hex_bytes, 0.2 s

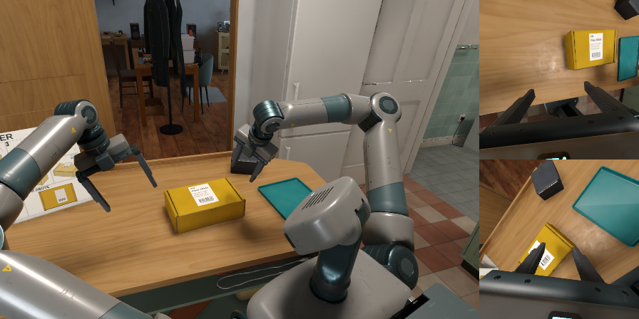R 39 538 886, -20 90 39, 77 39 -50, 71. L -280 521 706, 31 94 15, 85 -34 41, 128. Base. Camera 1631, 2 49 87, 100 -5 0

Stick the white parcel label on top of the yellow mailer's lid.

8A98657997647AC709473803803802800800800000800800800
